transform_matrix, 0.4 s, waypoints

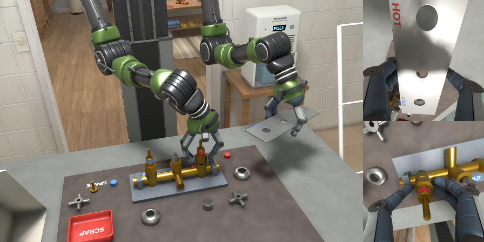R 575 74 94, -1 -6 -100, -10 -99 6, 42, tips 0 -30 145, 12 29 146, -12 29 147. L 576 328 153, -1 0 -100, 92 40 -1, 56, tips 0 38 145, 12 -35 146, -12 -35 146. Base. Camera 1346 -132 693, -84 17 -51, 22 98 -4
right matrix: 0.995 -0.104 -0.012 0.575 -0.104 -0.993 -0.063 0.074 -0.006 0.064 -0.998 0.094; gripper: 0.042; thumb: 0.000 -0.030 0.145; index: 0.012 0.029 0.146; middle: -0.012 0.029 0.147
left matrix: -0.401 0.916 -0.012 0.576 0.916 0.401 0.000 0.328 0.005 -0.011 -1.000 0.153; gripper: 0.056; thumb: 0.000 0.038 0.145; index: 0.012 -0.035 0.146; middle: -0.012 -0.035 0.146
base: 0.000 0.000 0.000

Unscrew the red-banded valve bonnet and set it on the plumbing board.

right matrix: 0.662 -0.748 -0.040 0.575 -0.749 -0.662 -0.033 0.075 -0.002 0.052 -0.999 0.094; gripper: 0.033; thumb: 0.000 -0.028 0.145; middle: -0.012 0.027 0.147
left matrix: -0.391 0.920 -0.011 0.576 0.920 0.391 0.002 0.329 0.006 -0.009 -1.000 0.153; gripper: 0.042; thumb: 0.000 0.030 0.144; index: 0.012 -0.032 0.146; middle: -0.012 -0.032 0.147
